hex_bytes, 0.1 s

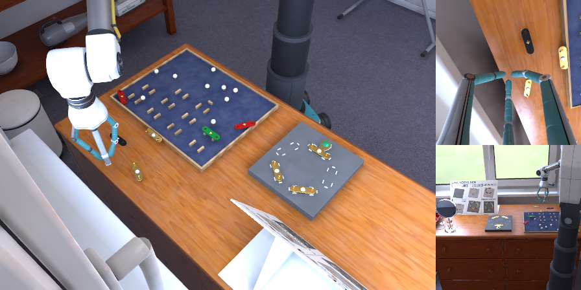R -309 795 612, 0 100 0, 100 0 -7, 15, tips 0 -14 199, 12 7 199, -12 7 200. Base. Camera 837, -2 78 63, 100 3 0

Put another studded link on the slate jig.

7BC8AA7A0801804819EA5800800800800800800800800800800800800
